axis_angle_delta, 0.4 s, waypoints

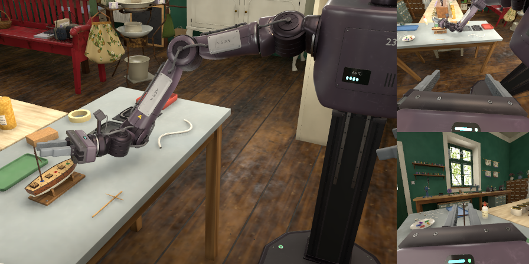R 529 -737 144, 82 -52 22, -54 -84 3, 24. L 399 51 273, -19 -82 -55, -96 26 -5, 110. Camera 1141 -47 642, -81 -34 -47, -39 92 0

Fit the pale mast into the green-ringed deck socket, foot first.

right position: -1.6 2.1 0.4; rotation: -0.73 0.69 -0.03 24.3
left position: -0.1 0.1 0.0; rotation: -0.59 -0.81 0.00 0.1
